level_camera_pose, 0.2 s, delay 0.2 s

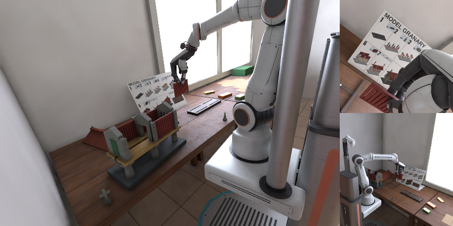R 37 203 974, -2 100 3, -70 -4 71, 0, tips 21 55 176, 33 76 178, 9 76 177, -14 60 80, -31 60 72. Base. Camera 1255, -5 38 92, 99 13 0
R509551493498600503430496571000t500500500i500500500m500500500r500500500l500500500 B500500500

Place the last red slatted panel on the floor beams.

R496545472497600502429497570000t503521492i498489496m499490495l501500500
